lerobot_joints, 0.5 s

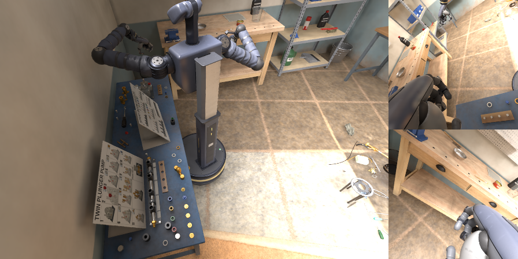R joints -37 48 61 121 60 -81 16, 334 -558 1045, 3 5 -100, 92 -40 1, 18, tips 17 24 106, 17 70 108, 6 44 74, -10 40 66, -21 39 60. L joints 106 52 -98 101 127 -66 -48, 483 149 1153, 0 0 -100, 2 100 0, 23, tips 17 -21 106, 16 -73 108, 6 -44 74, -10 -40 66, -21 -39 60. Torso joints 771. Base. Camera -852 538 1860, 55 -32 -77, -53 -84 -4
{"right_j1.pos": -37.5, "right_j2.pos": 48.2, "right_j3.pos": 61.3, "right_j4.pos": 121.0, "right_j5.pos": 60.4, "right_j6.pos": -80.8, "right_j7.pos": 15.7, "right_grip.pos": 19, "right_thumb_x.pos": 16.7, "right_thumb_y.pos": 23.9, "right_thumb_z.pos": 106.1, "right_index_x.pos": 17.2, "right_index_y.pos": 70.1, "right_index_z.pos": 108.0, "right_middle_x.pos": 6.2, "right_middle_y.pos": 43.6, "right_middle_z.pos": 74.4, "right_ring_x.pos": -9.9, "right_ring_y.pos": 40.2, "right_ring_z.pos": 66.2, "right_little_x.pos": -21.5, "right_little_y.pos": 39.2, "right_little_z.pos": 60.0, "left_j1.pos": 106.2, "left_j2.pos": 52.2, "left_j3.pos": -97.9, "left_j4.pos": 101.4, "left_j5.pos": 127.1, "left_j6.pos": -66.2, "left_j7.pos": -47.8, "left_grip.pos": 24, "left_thumb_x.pos": 16.8, "left_thumb_y.pos": -20.6, "left_thumb_z.pos": 106.3, "left_index_x.pos": 16.4, "left_index_y.pos": -73.2, "left_index_z.pos": 107.9, "left_middle_x.pos": 6.4, "left_middle_y.pos": -43.7, "left_middle_z.pos": 73.8, "left_ring_x.pos": -9.8, "left_ring_y.pos": -40.4, "left_ring_z.pos": 66.0, "left_little_x.pos": -21.1, "left_little_y.pos": -38.8, "left_little_z.pos": 59.9, "t1.pos": 770.6, "forward.pos": 0.0, "left.pos": 0.0, "turn_left.pos": 0.0}

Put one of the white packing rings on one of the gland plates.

{"right_j1.pos": -37.5, "right_j2.pos": 48.1, "right_j3.pos": 61.4, "right_j4.pos": 121.1, "right_j5.pos": 60.3, "right_j6.pos": -80.8, "right_j7.pos": 15.8, "right_grip.pos": 19, "right_thumb_x.pos": 16.6, "right_thumb_y.pos": 24.6, "right_thumb_z.pos": 105.8, "right_index_x.pos": 17.0, "right_index_y.pos": 70.5, "right_index_z.pos": 107.9, "right_middle_x.pos": 6.2, "right_middle_y.pos": 43.9, "right_middle_z.pos": 74.7, "right_ring_x.pos": -9.7, "right_ring_y.pos": 40.3, "right_ring_z.pos": 66.4, "right_little_x.pos": -21.0, "right_little_y.pos": 38.9, "right_little_z.pos": 59.2, "left_j1.pos": 106.3, "left_j2.pos": 52.7, "left_j3.pos": -97.8, "left_j4.pos": 101.8, "left_j5.pos": 127.1, "left_j6.pos": -66.3, "left_j7.pos": -47.7, "left_grip.pos": 24, "left_thumb_x.pos": 16.9, "left_thumb_y.pos": -20.7, "left_thumb_z.pos": 106.3, "left_index_x.pos": 16.3, "left_index_y.pos": -72.7, "left_index_z.pos": 107.6, "left_middle_x.pos": 6.4, "left_middle_y.pos": -43.7, "left_middle_z.pos": 73.8, "left_ring_x.pos": -9.8, "left_ring_y.pos": -40.4, "left_ring_z.pos": 65.7, "left_little_x.pos": -20.9, "left_little_y.pos": -38.7, "left_little_z.pos": 59.9, "t1.pos": 770.6, "forward.pos": -25.8, "left.pos": -1.7, "turn_left.pos": 7.8}
